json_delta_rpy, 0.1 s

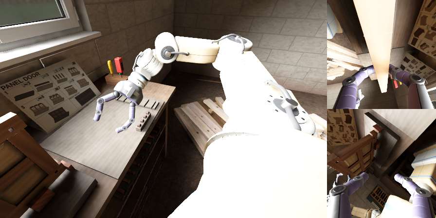R 385 -217 282, 10 80 -59, -70 -37 -62, 57, tips 0 -37 146, 0 37 146. L 486 176 347, 23 -50 -83, 96 23 13, 19, tips 0 18 145, 0 -18 146. Base. Head -54 40. Camera 68 -70 599, 44 -62 -65, -81 -58 0

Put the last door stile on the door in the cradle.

{"right": {"position": {"x": 3.3, "y": -6.4, "z": -4.2}, "rotation": {"roll": -1.4, "pitch": 0.2, "yaw": -0.5}, "grip": 0.28, "thumb": {"thumb_x": 0.0, "thumb_y": 2.0, "thumb_z": 0.0}, "index": {"index_x": 0.0, "index_y": -3.0, "index_z": 0.0}}, "left": {"grip": 0.04, "thumb": {"thumb_x": 0.0, "thumb_y": 16.0, "thumb_z": 8.0}, "index": {"index_x": 0.0, "index_y": -24.0, "index_z": 13.0}}}
